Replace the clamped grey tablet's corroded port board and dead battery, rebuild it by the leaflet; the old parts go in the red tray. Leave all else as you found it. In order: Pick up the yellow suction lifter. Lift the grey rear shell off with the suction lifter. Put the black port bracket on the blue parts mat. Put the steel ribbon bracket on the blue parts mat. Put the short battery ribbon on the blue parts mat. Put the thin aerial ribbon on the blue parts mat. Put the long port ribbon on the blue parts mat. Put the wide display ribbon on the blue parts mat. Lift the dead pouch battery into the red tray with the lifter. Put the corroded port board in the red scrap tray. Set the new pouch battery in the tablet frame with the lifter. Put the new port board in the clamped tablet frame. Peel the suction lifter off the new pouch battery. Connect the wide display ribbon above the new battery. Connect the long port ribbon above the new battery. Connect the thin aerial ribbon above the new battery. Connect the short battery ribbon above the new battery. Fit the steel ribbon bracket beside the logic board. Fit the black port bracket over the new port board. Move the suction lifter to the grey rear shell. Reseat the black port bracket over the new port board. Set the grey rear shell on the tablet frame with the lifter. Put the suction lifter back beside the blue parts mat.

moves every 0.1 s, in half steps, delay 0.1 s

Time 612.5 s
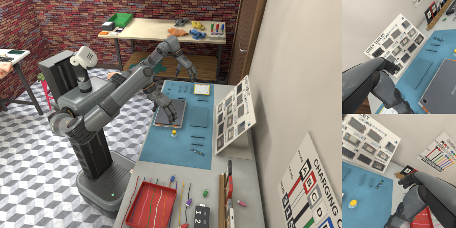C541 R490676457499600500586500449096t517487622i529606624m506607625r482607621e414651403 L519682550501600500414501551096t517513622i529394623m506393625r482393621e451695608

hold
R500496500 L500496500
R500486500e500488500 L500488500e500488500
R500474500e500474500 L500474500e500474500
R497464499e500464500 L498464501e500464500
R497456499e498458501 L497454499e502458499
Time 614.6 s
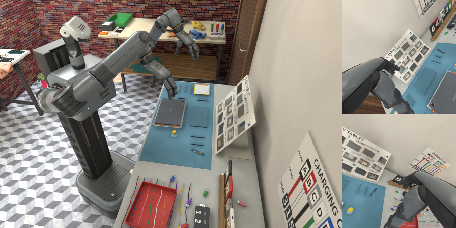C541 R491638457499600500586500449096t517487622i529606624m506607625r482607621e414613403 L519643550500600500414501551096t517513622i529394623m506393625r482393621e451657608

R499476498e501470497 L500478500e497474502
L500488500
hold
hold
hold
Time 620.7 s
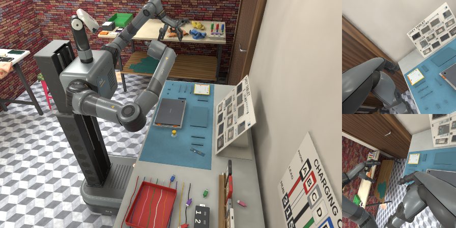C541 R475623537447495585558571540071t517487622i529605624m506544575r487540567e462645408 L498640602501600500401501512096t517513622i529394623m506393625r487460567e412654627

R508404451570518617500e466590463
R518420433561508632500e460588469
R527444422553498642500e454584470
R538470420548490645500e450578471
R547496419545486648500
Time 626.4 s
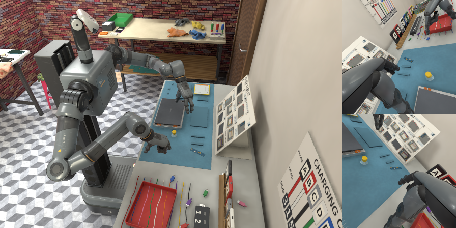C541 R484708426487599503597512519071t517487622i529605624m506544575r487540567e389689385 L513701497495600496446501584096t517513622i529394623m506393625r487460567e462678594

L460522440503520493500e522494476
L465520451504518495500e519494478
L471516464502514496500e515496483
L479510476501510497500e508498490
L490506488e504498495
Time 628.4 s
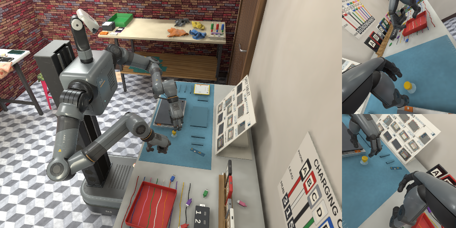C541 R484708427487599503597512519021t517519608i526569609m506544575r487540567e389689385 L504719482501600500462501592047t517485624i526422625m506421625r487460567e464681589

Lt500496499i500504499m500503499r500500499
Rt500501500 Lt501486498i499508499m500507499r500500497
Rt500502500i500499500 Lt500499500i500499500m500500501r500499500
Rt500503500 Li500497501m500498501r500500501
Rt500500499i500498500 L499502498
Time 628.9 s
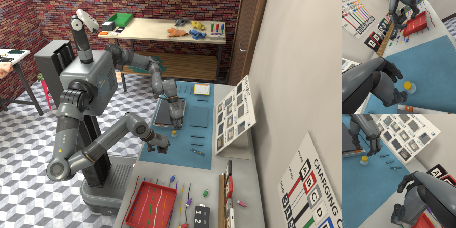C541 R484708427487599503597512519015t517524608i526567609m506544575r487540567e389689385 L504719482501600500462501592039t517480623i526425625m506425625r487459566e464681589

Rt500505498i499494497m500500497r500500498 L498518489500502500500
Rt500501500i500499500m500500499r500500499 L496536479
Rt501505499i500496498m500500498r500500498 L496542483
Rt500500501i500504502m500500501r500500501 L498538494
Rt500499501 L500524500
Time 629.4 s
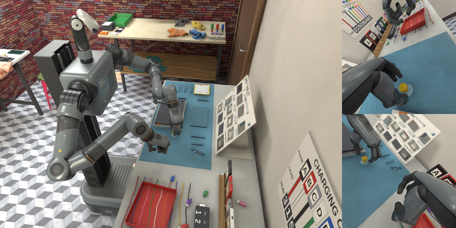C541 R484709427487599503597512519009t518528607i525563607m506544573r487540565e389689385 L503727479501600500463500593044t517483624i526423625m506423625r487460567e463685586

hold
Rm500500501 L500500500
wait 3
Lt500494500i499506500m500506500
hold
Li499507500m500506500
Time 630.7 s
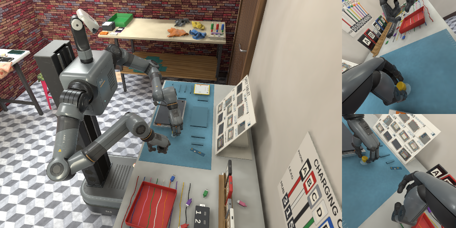C541 R484708427487599503597512519013t518526608i526566609m506544575r487540567e389689385 L503728479501600500462501593022t517474624i525436625m506435625r487460567e463686586

Lt500498500m500506500
Lt500500499i500502499m500506500
Lm500506499
Lt501485496i499510497m500505497r500500499
Lt502473492i499515495m500508495r500500497
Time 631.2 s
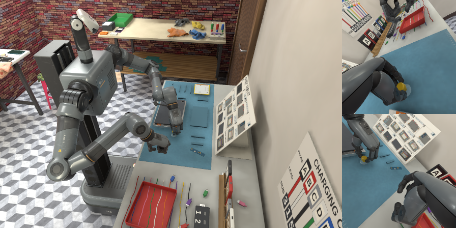C541 R484708427487599503597512519013t518526608i526566609m506544575r487540567e389689385 L503728479501600500462501593018t517475624i525439625m506441625r487460567e463686586

Lt502472492m500508495
L498484501t503474492m500509495r500500497
L499458503i499514495m500510495r500500497
L498440518501502502500t505476492r500500497
L494440542501504502500r500500497
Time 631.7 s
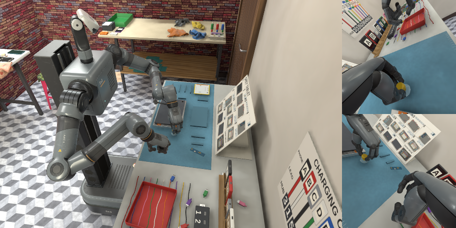C541 R484708427487599503597512519013t518526608i526566609m506544575r487540567e389689385 L503722480501600500463501593015t515472623i525441625m506441624r487460562e464682588

L491454566500504500500t505474491i499515494m500511494r500500497
L486478588500506500500t505471490i499517494m500513494
L485496596498508501500t505468487i498519492m500514493r500499497
L486500598499508503500t505467486
R507502514 L487500597501506502500
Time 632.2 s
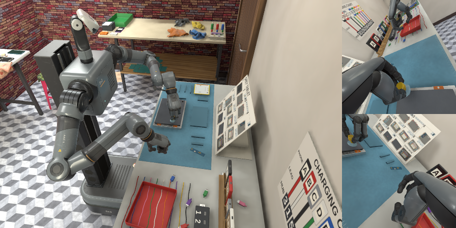C541 R484708427487599503597512519013t518526608i526566609m506544575r487540567e389689385 L500714501501600499468501595014t516471623i525440625m506441624r487459558e452672607

R520508542 L487500597500506500500t505467487i498520492r500499499
R530512564 L486502598500506500500
R536514577499500498500 L487502600501506502500
R539516580 L487502600501506502500
R539516580 L487500597501508502500
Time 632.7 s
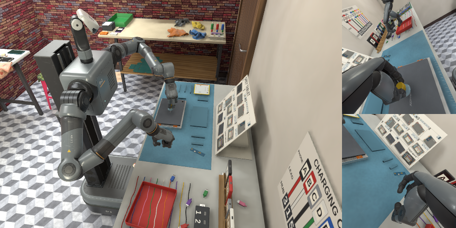C541 R491711442488599502597512519013t518526608i526566609m506544575r487540567e405692388 L496714529501600499473501596014t516471623i525440625m506441624r487458557e434652623

R537514581 L487500597501506502500
R537514581 L487500597501506502500
R534514573502502499500 L488506580501506502500
R528512561 L492518553500504500500
R519506540 L497520528500502500500t506470489i498518493m500513494r500499499
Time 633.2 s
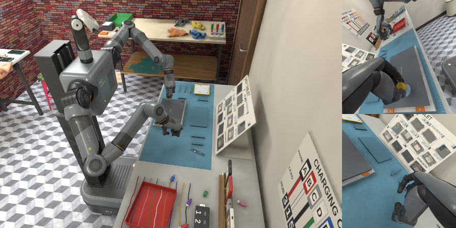C541 R501715463488599503598512518013t518526608i526566609m506544575r487540567e423696398 L492716553501600500479500598014t516471623i525440625m506441624r487458557e424631624

R508502516 Lt505476492i499515494m500510495
L498502501
R500500500
hold
hold
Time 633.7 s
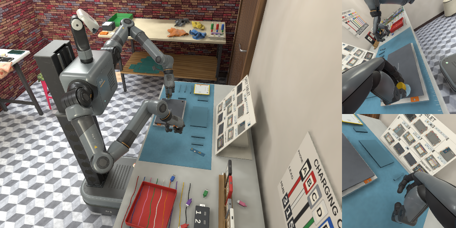C541 R503716467488599503598511518013t518526608i526566609m506544575r487540567e425697400 L492718555501600500480500598015t517472624i525440625m506441624r486457556e424631624

L501508502498500504500
L500516500496500508500
L502516499
L502514499
L499510498e504504499
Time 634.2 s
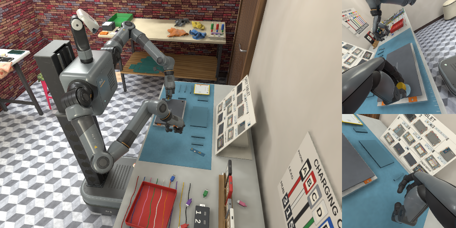C541 R503716467488599503598511518013t518526608i526566609m506544575r487540567e425697400 L492721555497600498480502598015t517472624i525440625m506441624r486457556e425637625

L497508499
L498508501t505473490i499517494m500511495
R500500500 Lt505469488i499518493m500512494
L498502501t505467486i498520492m500514493
L498498501
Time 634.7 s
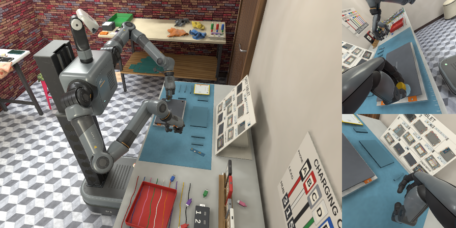C541 R502716467488599503598511518013t518526608i526566609m506544575r487540567e424697400 L492721555497600498480502598014t517471623i525440625m506441624r486457556e425636625

L498494501
L499490498t505474491i499517494m500511496
L499486498m500511495
L498484501t505470489i498519493m500513494
L498490504494500499500t504472490m500512494
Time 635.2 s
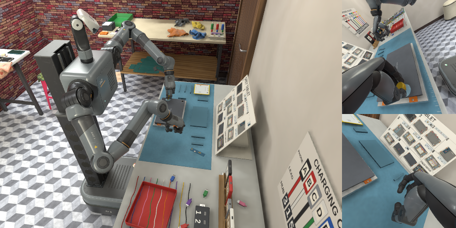C541 R502716467488599503598511518013t518526608i526566609m506544575r487540567e424697400 L492719555497600498480502598014t517471623i525440626m506441625r486457556e425634624

L499492506489500498500t504475491i499517493m500511494
L500488507487500499500t504473490i498519492m500513494
L500484507487500499500t505470488i498521491m500514493
L499478506492500498500t505469488i498523491m500516492
L498474504t505470488
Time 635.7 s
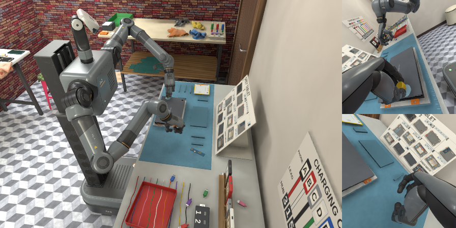C541 R503716467488599503598511518013t518526608i526566609m506544575r487540567e424697400 L492715555499599488480511597014t517469623i525438626m506440625r486457556e423628623

L498482504i498523490
Lm500517491
L501498502t504473489i498522491m500515492
Lt503479493i499518493m500511494
hold
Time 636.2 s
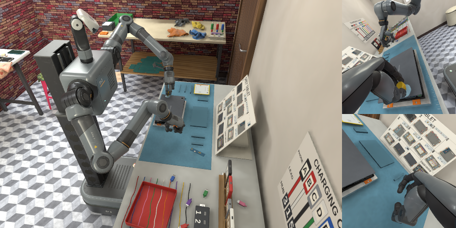C541 R503716467488599503598511518013t518526608i526566609m506544575r487540567e425697400 L492713556499599488480512597014t517470623i525439626m506440625r486457556e423625623

R499500498
Lm500511495
hold
hold
hold
L526494492t504473491i498519493m500512494r500500501
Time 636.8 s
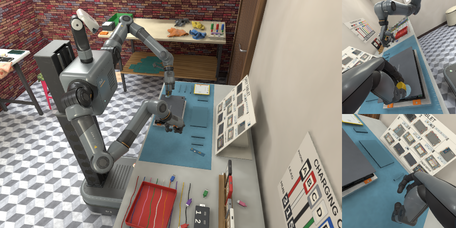C541 R502716467488599503598511518013t518526608i526566609m506544575r487540567e424697400 L492713556499599488480512597015t517471623i525439626m506441625r486457556e423626623

L556488487497502499500t505467487i498522491m500516492
L580490483496502498500t505464484i498524490m500517491
L595498480496500498500t506460480i498527487m500519489
L600500477497500499500t507456477i498529486m500521488e574592475
L600500474497500499500t507455475i498530485m500523487e578576463
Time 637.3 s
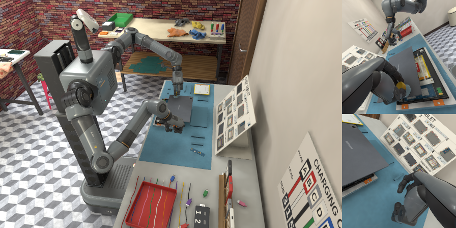C541 R502716467488599503598511518013t518526608i526566609m506544575r487540567e425697400 L511712552499599485481514597014t517470623i525439626m506441625r486457557e435653622

L602498473496500498500e577564454
L597504476496500498500e577548446
L577522483e562536452
L554542488499500498500
L526552495499500498500
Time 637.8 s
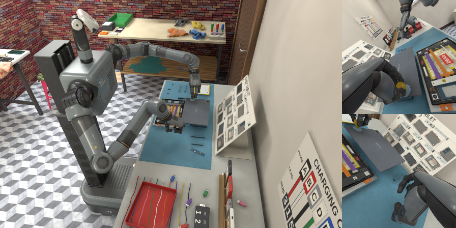C541 R503716467488599503598511518013t518526608i526566609m506544575r487540567e424697400 L536715545499599483482516597013t516469623i525439626m506440625r486457557e454666609

L507548500
L500536500507500500500
L498520494516500502500
R500500500 L502510492520500501500
L502508492517500501500
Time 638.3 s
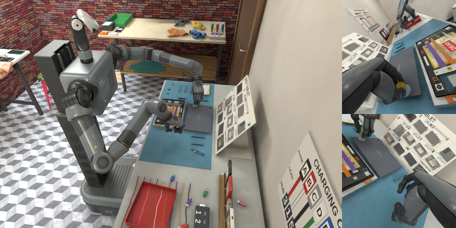C541 R502716467488599503598511518013t518526608i526566609m506544575r487540567e425697400 L538725545498600491482509598013t516470623i525440626m506440625r486457557e457668606

L499506496510500501500
R503500505
R516500528504506502500
R532502556508514502500
R544504577513520501500
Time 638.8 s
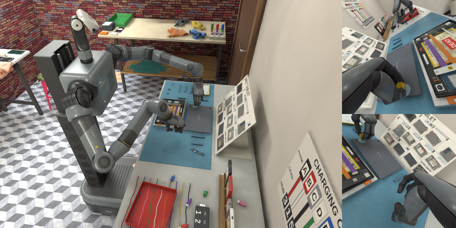C541 R505716471487599506598512515013t518526608i526566609m506544575r487540567e429698405 L538726544497600497482503598013t516470623i525440626m506441625r486457557e458668605

R549504588514522503500
R552504593514522503500
R552504593514522500500
R551504591514524500500
R551504591516524502500
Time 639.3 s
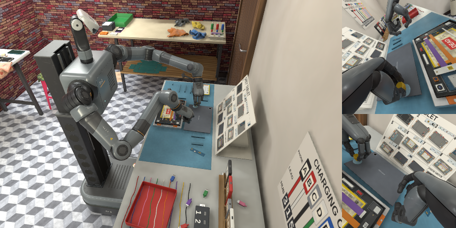C541 R518717496488597521599514496013t518526608i526567609m506544575r487540567e443700426 L538726544497600497482503598013t516470623i525440626m506441625r486457557e458668605

R550504594516522502500e544476567
R550506594514522500500e554456548
R546512584514522500500e553446537
R540522574513520501500e545446532
R529538558509512499500e529462529
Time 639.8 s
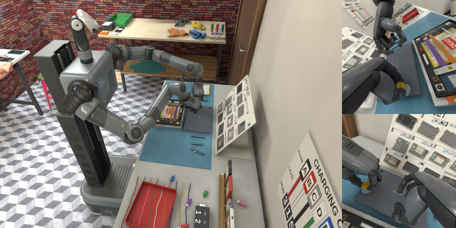C541 R530719519491593534596517479013t518526608i526567609m506544575r487540567e454691439 L538726544497600497482503598013t516470623i525440626m506441625r486457557e458668605

R516552542e510488529
R507556532502502499500e498504530
R504550524
R503538515
R502526511
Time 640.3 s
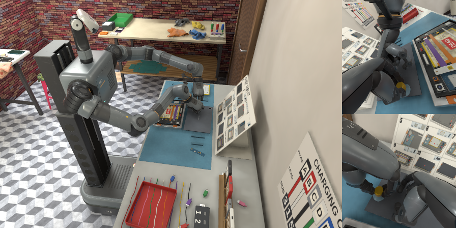C541 R535732532493592538595518475013t518526608i526567609m506544575r487540567e457687449 L538726544497600497482503598013t516470623i525440626m506441625r486457557e458668605

R501518504
R500516500 L500500500
R499518498
R499522498 L500496500
L500492500
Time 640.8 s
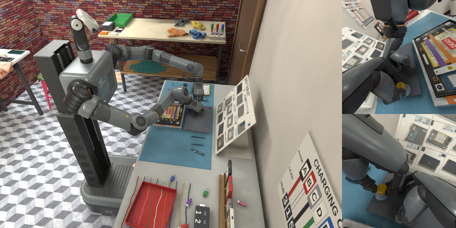C541 R535735533494592539595517475012t518526608i526565607m506544575r487540567e457688450 L538726544497600497482503598013t516470623i525440626m506441625r486457557e458668605

L502488499
R496518498i500504504 L502484499
Ri500505505 L502480499
L503480501t509455475m500523486
Ri501506505 L501496502501500502500
